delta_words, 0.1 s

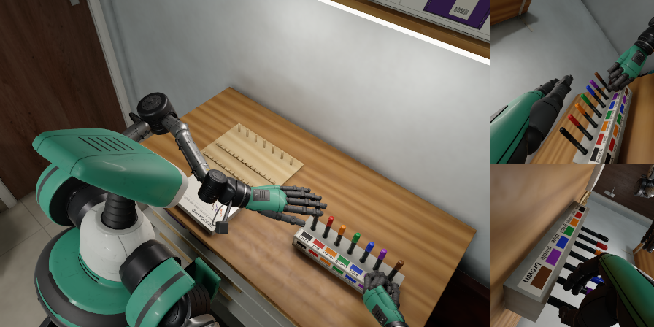R 377 884 378, 59 27 76, -79 0 62, 22, tips 15 29 125, 24 65 126, 7 67 126, -10 40 66, -21 39 59. L 117 786 493, 47 88 -1, -88 47 3, 30, tips 55 -104 74, 26 -144 97, 5 -154 102, -18 -145 97, -40 -123 85. Base. Camera 970, 1 75 66, 100 -2 0

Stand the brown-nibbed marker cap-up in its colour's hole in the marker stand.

R left 17 up 26 near 21 tipaway 0 open 16t500489500i500510500m499509499r500500500l500500500 L right 0 open 1t500500500i500500500m500500500r500500500l500500500 B500500500
